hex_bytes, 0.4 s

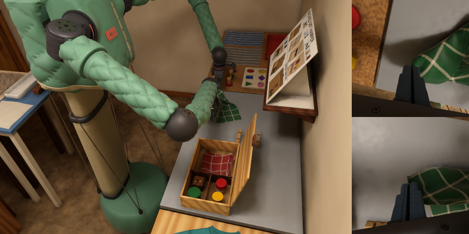R 88 1038 1193, -1 100 5, -8 -5 100, 2. L 171 1039 1481, -1 100 0, -22 0 -98, 2. Base. Camera 1129, -6 65 76, 100 10 0

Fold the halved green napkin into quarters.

A5B8D19F7800800800F6657D7D99EA800800800FEE800800800
